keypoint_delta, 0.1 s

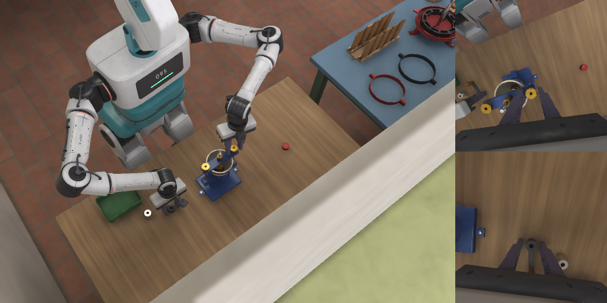R -155 1532 606, 0 100 0, -79 0 -62, 45. L 79 1338 770, 0 100 0, 90 0 43, 39. Base. Camera 1546, 4 87 49, 100 -4 0

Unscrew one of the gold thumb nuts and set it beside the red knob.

R500499500 L499500500468500476534500524 B500500500
